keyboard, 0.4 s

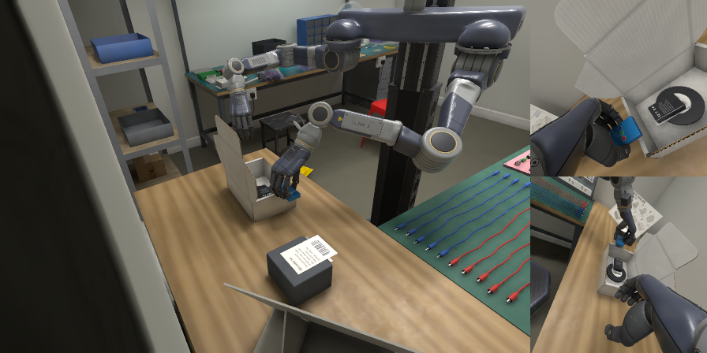R -97 484 1089, 8 100 0, 12 0 -99, 50, tips 15 14 124, 21 79 126, 4 80 125, -13 80 122, -27 81 110. L 23 532 761, 0 100 0, 87 0 49, 35, tips 15 -21 124, 21 -71 126, 4 -71 125, -12 -71 122, -28 -68 110. Base. Camera 637, -4 54 84, 100 7 0

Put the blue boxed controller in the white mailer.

L> a61 r6 w68 e2 x15
